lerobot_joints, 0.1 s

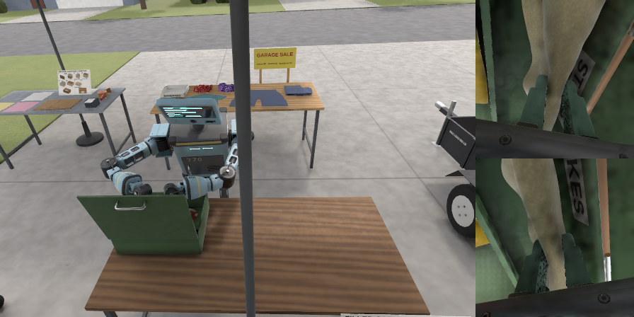R joints 108 53 -88 107 63 -80 -30, 567 -293 130, 38 -10 -92, 92 -6 39, 18. L joints 102 -12 -79 62 56 -76 -24, 574 -174 132, 38 -23 -90, 91 -7 40, 18. Torso joints 425. Base. Camera 1633 227 1265, -83 0 -56, 3 100 -5
{"right_j1.pos": 107.8, "right_j2.pos": 53.1, "right_j3.pos": -87.7, "right_j4.pos": 106.5, "right_j5.pos": 63.4, "right_j6.pos": -79.9, "right_j7.pos": -29.6, "right_grip.pos": 16, "left_j1.pos": 102.2, "left_j2.pos": -11.8, "left_j3.pos": -78.9, "left_j4.pos": 62.1, "left_j5.pos": 55.6, "left_j6.pos": -76.3, "left_j7.pos": -24.0, "left_grip.pos": 16, "t1.pos": 425.3, "forward.pos": 0.0, "left.pos": 0.0, "turn_left.pos": 0.0}

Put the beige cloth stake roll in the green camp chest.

{"right_j1.pos": 105.9, "right_j2.pos": 52.4, "right_j3.pos": -88.1, "right_j4.pos": 105.1, "right_j5.pos": 61.1, "right_j6.pos": -77.3, "right_j7.pos": -29.7, "right_grip.pos": 13, "left_j1.pos": 100.8, "left_j2.pos": -12.3, "left_j3.pos": -79.9, "left_j4.pos": 60.1, "left_j5.pos": 54.3, "left_j6.pos": -73.8, "left_j7.pos": -25.2, "left_grip.pos": 12, "t1.pos": 425.4, "forward.pos": 0.0, "left.pos": 0.0, "turn_left.pos": 0.0}
